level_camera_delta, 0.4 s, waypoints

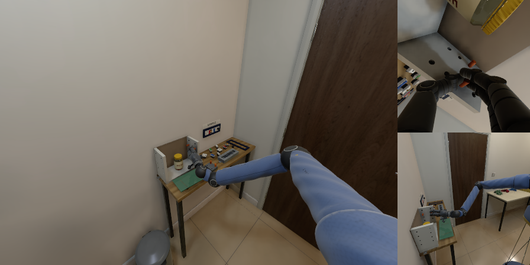R -46 573 901, -23 3 97, -59 -80 -11, 0, tips 0 -10 175, 15 0 173, -15 16 179. Base. Camera 734, 0 42 91, 100 0 0

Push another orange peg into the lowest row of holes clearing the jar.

R506500505500500500500t500512495i500494497m500478490 B500500500
